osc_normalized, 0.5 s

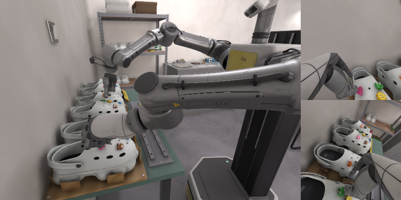R 806 -45 136, 16 34 -93, 10 -94 -33, 15, tips 15 29 134, 16 72 136, 7 48 78, -11 43 71. L 735 374 151, 46 -32 -83, -88 -30 -37, 14, tips 15 -29 134, 16 -72 135, 7 -47 80, -11 -44 71. Camera 586 732 430, -3 -92 -39, -100 3 -1

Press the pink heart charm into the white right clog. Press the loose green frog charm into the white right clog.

[0.006, 0.046, -0.076, 0.000, 0.000, 0.000, 0.71, 0.000, 0.000, 0.000, 0.000, 0.000, 0.000, 0.001, -0.008, 0.011, 0.000, 0.000, 0.000, 0.017, -0.033, -0.084, 0.000, 0.000, 0.000, 0.74, 0.000, 0.000, 0.000, 0.000, 0.000, 0.000, 0.000, 0.000, 0.000, 0.000, 0.000, 0.000]
